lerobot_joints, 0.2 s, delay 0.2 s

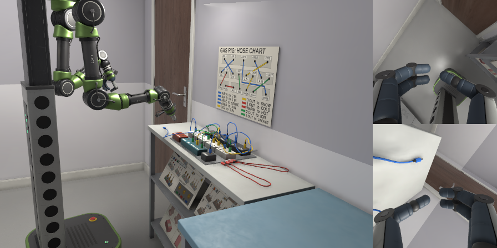R joints 2 -3 100 18 -61 -88, 571 -93 974, 47 80 -38, -37 57 74, 16, tips 0 -17 130, 12 16 131, -12 16 131. L joints 26 -14 140 27 -110 100, 359 341 1058, 11 33 -94, 48 -84 -24, 16, tips 0 17 130, 12 -16 131, -12 -16 130. Torso joints 743. Base. Camera -299 -1572 1334, 54 80 -24, 83 -55 3
{"right_j1.pos": 1.7, "right_j2.pos": -3.4, "right_j3.pos": 100.3, "right_j4.pos": 17.6, "right_j5.pos": -60.5, "right_j6.pos": -88.2, "right_grip.pos": 12, "right_thumb_x.pos": 0.0, "right_thumb_y.pos": -17.0, "right_thumb_z.pos": 129.7, "right_index_x.pos": 11.5, "right_index_y.pos": 15.8, "right_index_z.pos": 130.8, "right_middle_x.pos": -11.5, "right_middle_y.pos": 15.6, "right_middle_z.pos": 130.8, "left_j1.pos": 25.8, "left_j2.pos": -14.1, "left_j3.pos": 140.4, "left_j4.pos": 27.2, "left_j5.pos": -109.5, "left_j6.pos": 100.2, "left_grip.pos": 13, "left_thumb_x.pos": 0.0, "left_thumb_y.pos": 17.1, "left_thumb_z.pos": 129.8, "left_index_x.pos": 11.5, "left_index_y.pos": -16.0, "left_index_z.pos": 130.7, "left_middle_x.pos": -11.5, "left_middle_y.pos": -16.1, "left_middle_z.pos": 130.5, "t1.pos": 742.9, "forward.pos": 0.0, "left.pos": 0.0, "turn_left.pos": 0.0}

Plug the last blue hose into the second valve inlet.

{"right_j1.pos": -6.1, "right_j2.pos": 3.9, "right_j3.pos": 91.2, "right_j4.pos": 11.4, "right_j5.pos": -57.4, "right_j6.pos": -107.9, "right_grip.pos": 12, "right_thumb_x.pos": 0.0, "right_thumb_y.pos": -16.2, "right_thumb_z.pos": 129.7, "right_index_x.pos": 11.5, "right_index_y.pos": 15.9, "right_index_z.pos": 130.8, "right_middle_x.pos": -11.5, "right_middle_y.pos": 15.7, "right_middle_z.pos": 130.7, "left_j1.pos": 25.9, "left_j2.pos": -14.1, "left_j3.pos": 140.5, "left_j4.pos": 27.2, "left_j5.pos": -109.5, "left_j6.pos": 100.2, "left_grip.pos": 13, "left_thumb_x.pos": 0.0, "left_thumb_y.pos": 17.6, "left_thumb_z.pos": 130.0, "left_index_x.pos": 11.5, "left_index_y.pos": -15.5, "left_index_z.pos": 131.1, "left_middle_x.pos": -11.5, "left_middle_y.pos": -15.3, "left_middle_z.pos": 130.9, "t1.pos": 742.9, "forward.pos": 0.1, "left.pos": 0.0, "turn_left.pos": 0.0}
